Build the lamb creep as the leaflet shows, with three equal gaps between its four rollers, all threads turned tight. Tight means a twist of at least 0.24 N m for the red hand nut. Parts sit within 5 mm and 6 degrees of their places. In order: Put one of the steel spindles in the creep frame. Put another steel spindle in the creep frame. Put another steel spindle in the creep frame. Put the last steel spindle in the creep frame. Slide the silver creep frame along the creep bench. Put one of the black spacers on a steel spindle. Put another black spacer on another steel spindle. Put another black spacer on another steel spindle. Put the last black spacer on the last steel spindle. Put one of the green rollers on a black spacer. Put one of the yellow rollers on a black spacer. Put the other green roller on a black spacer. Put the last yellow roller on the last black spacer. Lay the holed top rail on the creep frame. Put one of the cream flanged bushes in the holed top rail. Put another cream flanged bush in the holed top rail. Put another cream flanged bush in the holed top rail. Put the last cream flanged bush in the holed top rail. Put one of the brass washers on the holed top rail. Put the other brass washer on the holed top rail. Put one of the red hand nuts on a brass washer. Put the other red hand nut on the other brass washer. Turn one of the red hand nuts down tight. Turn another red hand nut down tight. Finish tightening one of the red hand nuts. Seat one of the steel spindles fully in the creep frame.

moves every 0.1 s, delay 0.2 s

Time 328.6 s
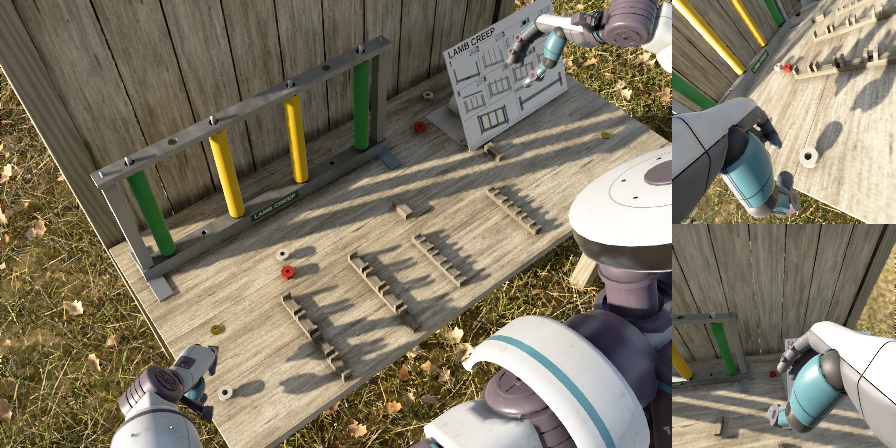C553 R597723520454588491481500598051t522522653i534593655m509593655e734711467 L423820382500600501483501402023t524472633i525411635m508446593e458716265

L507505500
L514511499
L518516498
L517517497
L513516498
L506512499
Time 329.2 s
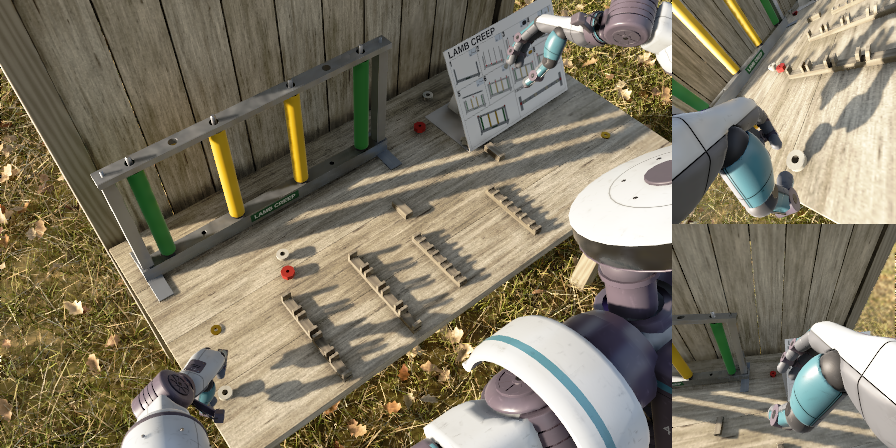C553 R597723520454588491481500598051t522522653i534593655m509593655e734711467 L430826382500600501483501402023t524472633i525411635m508446593e458717264

hold
L500502500
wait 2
Lt500497500i500503500
Lt500495500i500505500
hold
Li501505500
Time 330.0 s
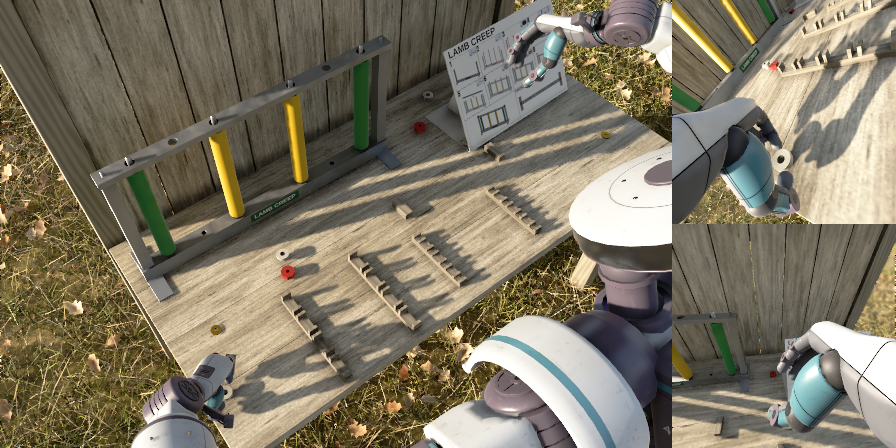C553 R597723520454588491481500598051t522522653i534593655m509593655e734711467 L431829382500600501483501402021t524471633i525413635m508446593e458718265

Li501505500
Lt500499500
Lt500502500i499500500
Lt500499499i500502499m500500499
Lt501495498i501505498m500500496
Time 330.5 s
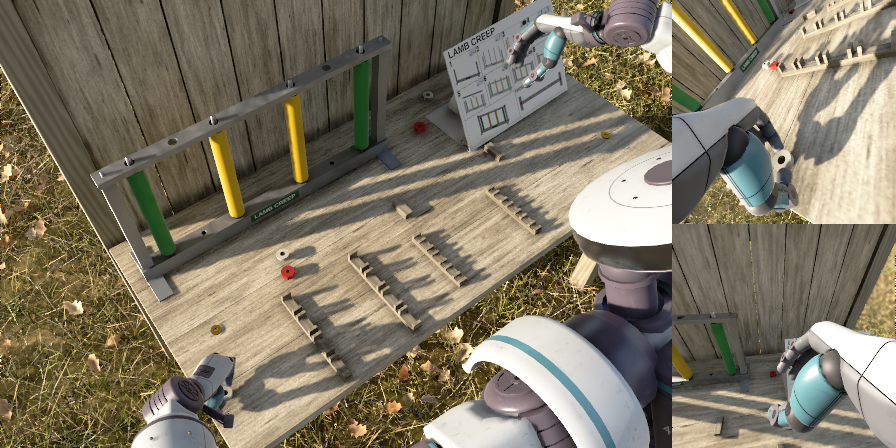C553 R597723520454588491481500598051t522522653i534593655m509593655e734711467 L431829382500600501483501402014t524467633i526419635m508446593e458718265

Lt501493497i501507497
L500493500m501500496
L500481501t500492498i501508498m501500496
L498464504500498500500t500493498m500500496
L496449509500496500500m500500496
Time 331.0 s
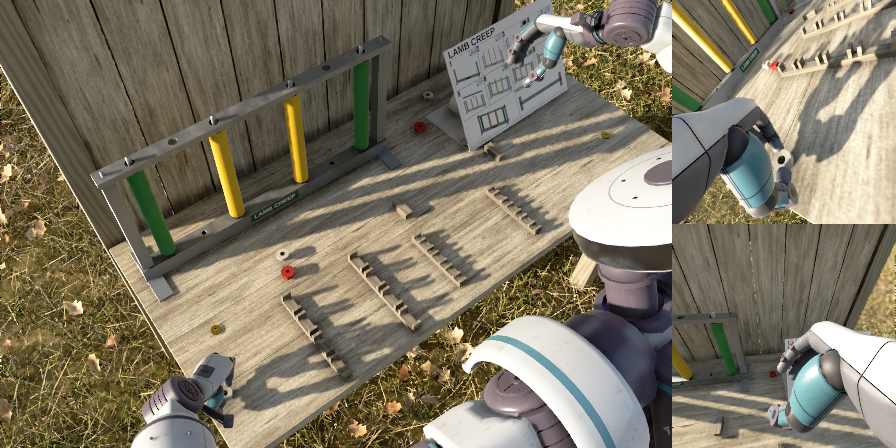C553 R597723520454588491481500598051t522522653i534593655m509593655e734711467 L431827382500600501483501401012t525466632i526421634m509446588e458717264

L492441517500493500500m500500496
L488441524500490499500m500500496
L485444528500488499500
L484446531500487500500m500499497
L482447533500487500500
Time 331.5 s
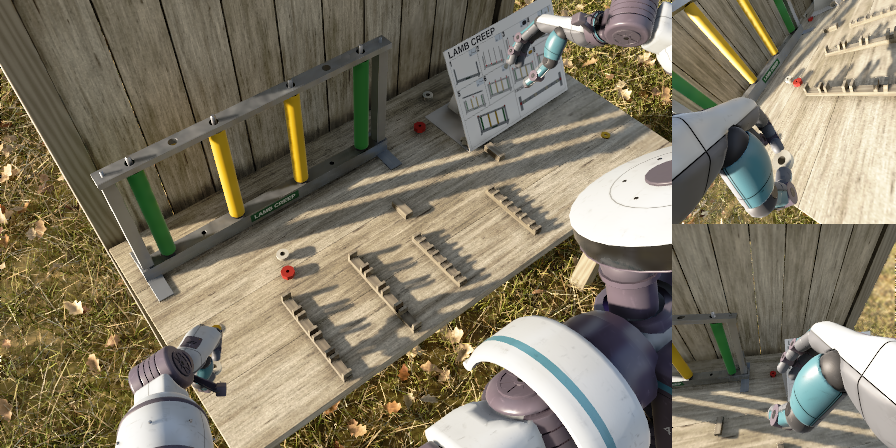C553 R597723519453588491481500598051t522522653i534593655m509593655e734711467 L428800389501600501494501400012t524465633i526421635m509446582e459712262

L481449535500487500500
L480451537500488500500e487506528
L479453539500489501500e486504532
L476455540500489501500e485507539
L476458542500489501500e485506543
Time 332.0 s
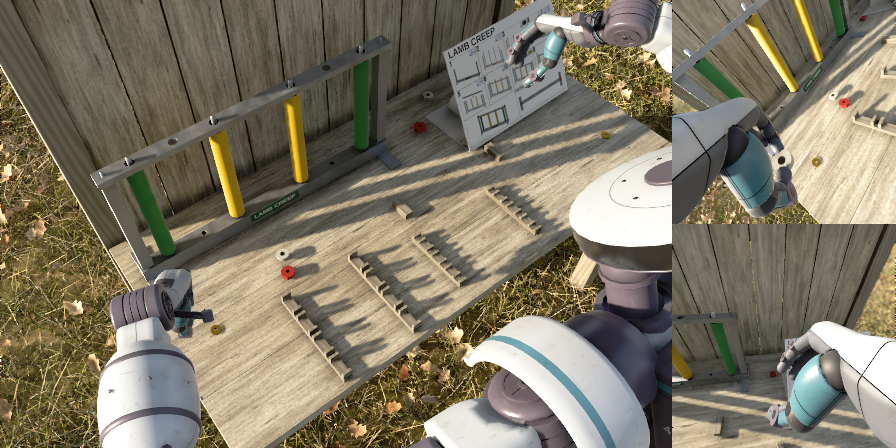C553 R597723519454588491481500598051t522522653i534593655m509593655e734711467 L418773407501600501517501401012t524465633i526421635m509445579e453714274

L475460543500490500500
L474461544500491501500
L473462545500491501500
L473463546500491501500
L472464546500491501500
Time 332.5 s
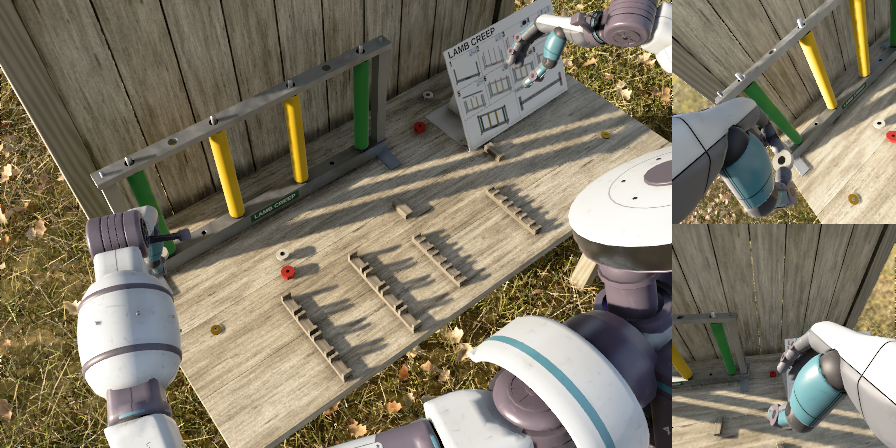C553 R597723520454588491481500598051t522522653i534593655m509593655e734711467 L403749431501600501536500407012t524465633i526421635m509445579e445716299

L472466547500491501500e496488560
L472466547500491502500e499483560
L472465547500491502500e503480561
L475470543500492502500
L478477536500493502500
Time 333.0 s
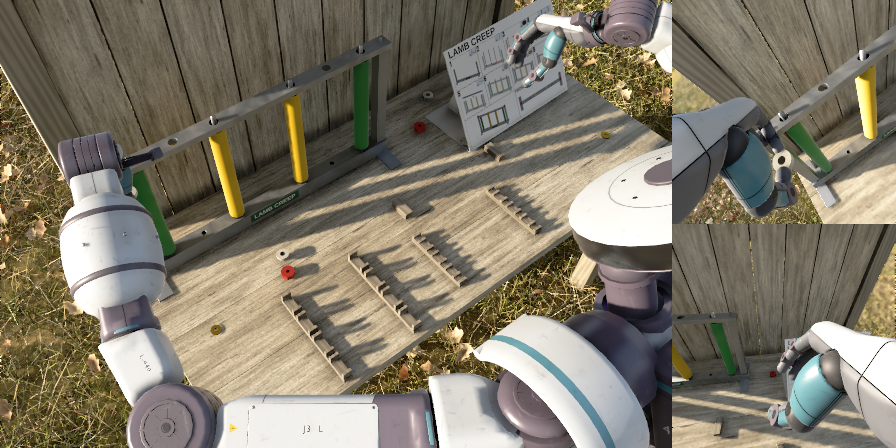C553 R597723520454588491481500598051t522522653i534593655m509593655e734711467 L388730454501600501551500414012t524465633i526421635m509445579e444710331

L484491525500495502500
L491505513
L496511504
L498508500
hold
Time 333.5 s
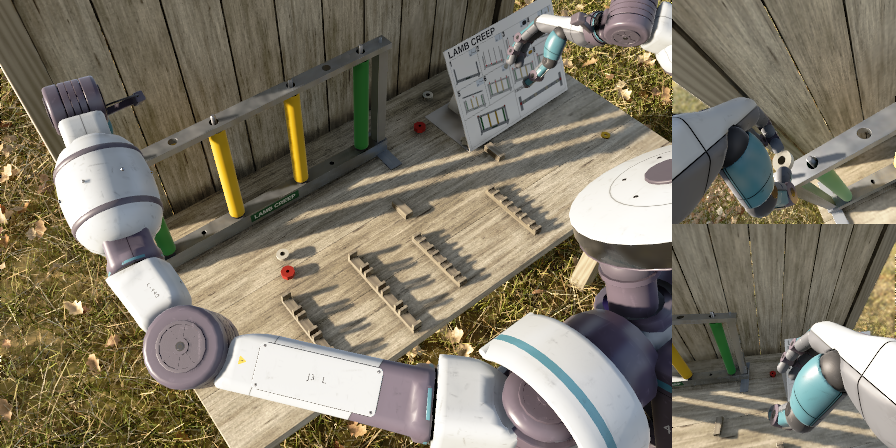C553 R597724520454588491481500598051t522522653i534593655m509593655e734711467 L381725466500600501557500418012t524465633i526421635m509445579e446706347

L500501500
hold
hold
hold
L499501500
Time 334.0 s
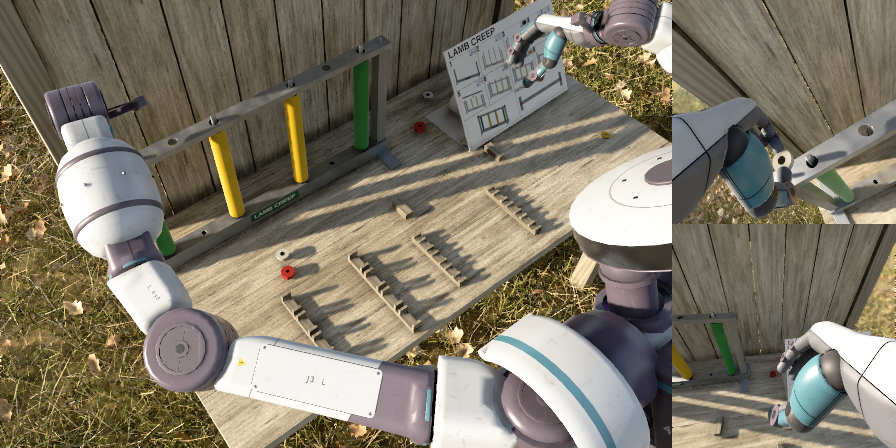C553 R597723520453588491481500598051t522522653i534593655m509593655e734711467 L381726466499600501557501418012t524465633i526421635m509445579e446706347

L500501500
hold
hold
hold
L501500500
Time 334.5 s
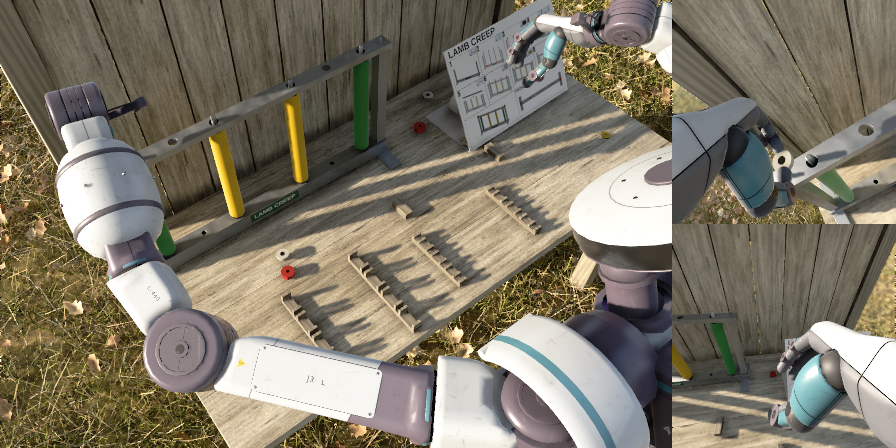C553 R597723520454588491481500598051t522522653i534593655m509593655e734711467 L381726466499600501557501418012t524465633i526421635m509445579e446707347

L502501502
L504501503
L505501504
L505501503
L504502503
L504501503
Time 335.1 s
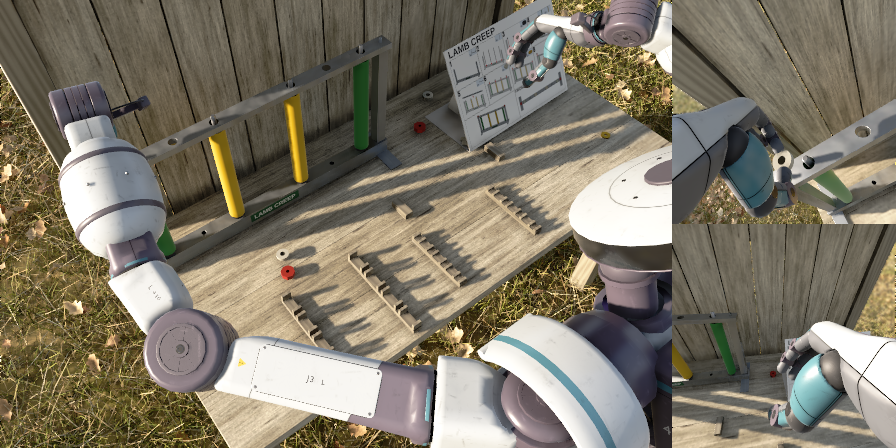C553 R597723520454588491481500598051t522522653i534593655m509593655e734711467 L383727467499600501557501418012t524465633i526421635m509445579e446707347

L505501504
L505501504
L505501503
L504501503
L504501503
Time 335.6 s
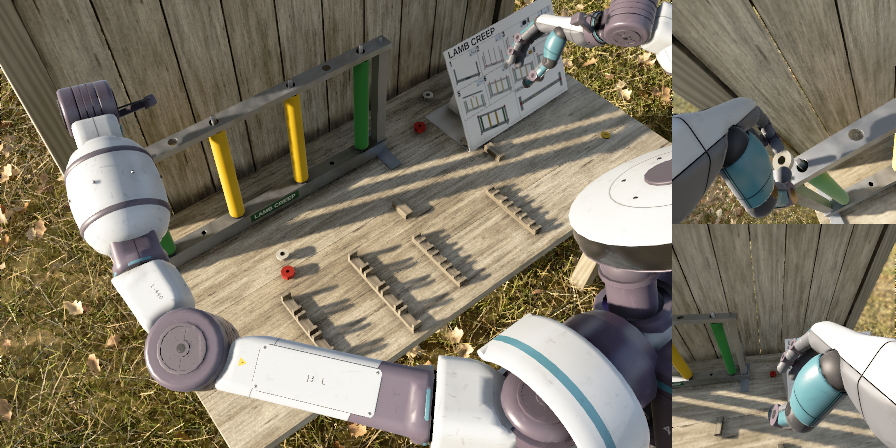C553 R597723520454588491481500598051t522522653i534593655m509593655e734711467 L385728469499600501557501418012t524465633i526421635m509445579e446708348

L504501503
L505501504
L504501503
L502502502
L500502500
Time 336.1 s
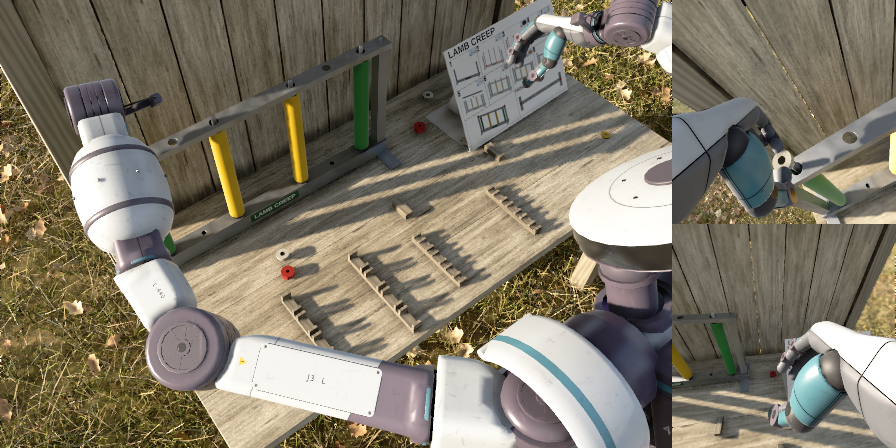C553 R597723520454588491481500598051t522522653i534593655m509593655e734711467 L387728471499600501557501418012t524465633i526421635m509445579e446708348

L500503500
L500504500
L500505500e499499499
L500506500
L500506499
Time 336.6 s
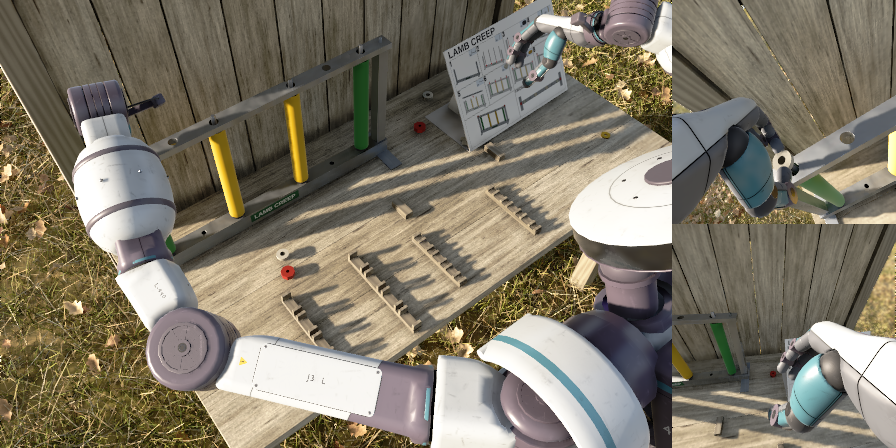C553 R597723520454588491481500598051t522522653i534593655m509593655e734711467 L387730471499600501557501418012t524465633i526421635m509445579e446709348

L500505499
L500505499
L500506500
L500506500
L500506500
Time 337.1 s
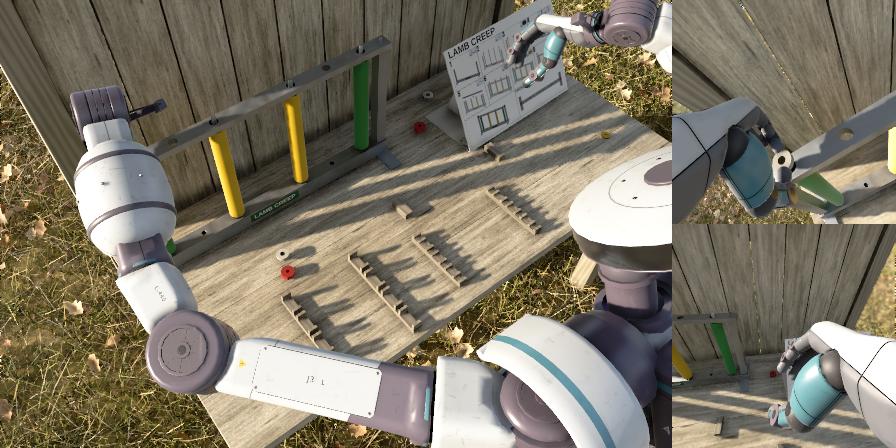C553 R597723520454588491481500598051t522522653i534593655m509593655e734711467 L387733470499600501557501418012t524465633i526421635m509445579e446710347

L500505500
L500505500
L500505500t502493498m500499499
L500505500
hold
